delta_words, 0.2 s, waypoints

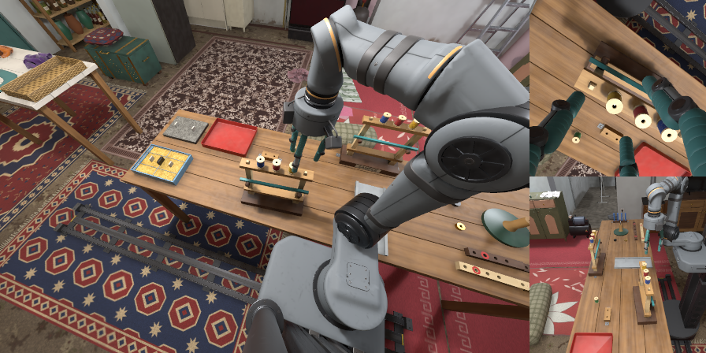R 109 437 330, -1 100 0, -50 -1 -87, 75. Base. Camera 854, 0 86 52, 100 0 0

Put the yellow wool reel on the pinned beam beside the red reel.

done
